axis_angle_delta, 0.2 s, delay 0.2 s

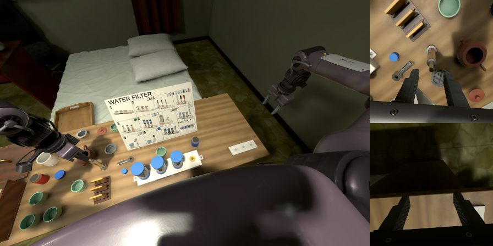R 413 -614 929, 0 0 -100, -100 0 0, 66. L 417 327 964, 0 0 -100, 71 71 0, 38. Base. Camera 122 -23 1482, 51 -17 -84, -31 -95 0

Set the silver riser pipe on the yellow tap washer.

right position: 0.0 0.0 0.0
left position: 0.0 -0.1 -1.0; rotation: 0.77 -0.45 -0.45 0.2
base: 0.0 0.0 0.0
